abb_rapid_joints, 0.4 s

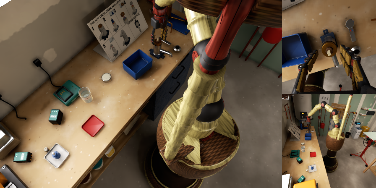R joints 16 24 34 78 0 45 160, 631 -166 1051, -1 0 -100, 8 -100 -1, 68. Torso joints 383. Base. Camera -136 375 2048, 42 -22 -88, -50 -87 -2
MoveAbsJ [15.6,24.4,33.6,78.1,0.1,44.5,159.9], vmax, fine, tool0;
g_MoveTo 67.8;
Set_torso [382.6];
Set_base [0.0,0.0,0.0];

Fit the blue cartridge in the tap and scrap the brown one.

MoveAbsJ [15.6,25.4,34.2,77.8,0.6,42.8,159.5], vmax, fine, tool0;
g_MoveTo 27.8;
